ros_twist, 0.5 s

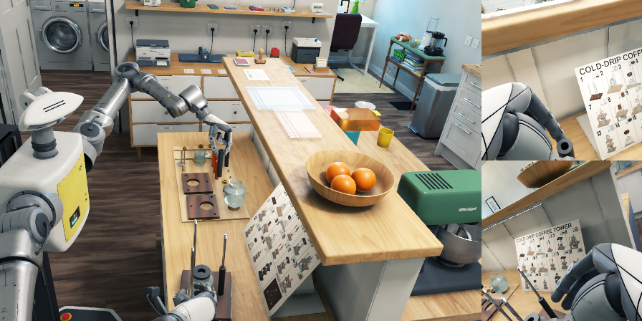R 524 -360 1090, -29 82 -50, 94 33 0, 19, tips 16 33 134, 25 69 135, 6 68 135, -11 69 131. L 562 320 1100, 6 -42 -91, -99 -15 0, 6, tips 16 -34 134, 17 -65 135, 7 -48 68, -11 -47 60. Base. Camera 590 -1080 1888, 3 86 -50, 100 1 8

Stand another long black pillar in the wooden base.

right_twist: {linear: {x: 0.000, y: -0.001, z: 0.000}, angular: {x: 0.00, y: 0.00, z: 0.00}}
right_gripper: {position: 0.019}
right_thumb: {thumb_x: 0.000, thumb_y: 0.000, thumb_z: 0.000}
right_index: {index_x: 0.000, index_y: 0.000, index_z: 0.000}
right_middle: {middle_x: 0.000, middle_y: 0.000, middle_z: 0.000}
right_ring: {ring_x: 0.000, ring_y: 0.000, ring_z: 0.000}
left_twist: {linear: {x: -0.022, y: -0.227, z: 0.070}, angular: {x: 0.00, y: -0.01, z: -0.12}}
left_gripper: {position: 0.000}
left_thumb: {thumb_x: 0.000, thumb_y: 0.000, thumb_z: 0.000}
left_index: {index_x: 0.000, index_y: 0.000, index_z: 0.000}
left_middle: {middle_x: 0.000, middle_y: 0.000, middle_z: 0.000}
left_ring: {ring_x: 0.000, ring_y: 0.000, ring_z: 0.000}
cmd_vel: {linear: {x: 0.000, y: 0.000}, angular: {z: 0.000}}
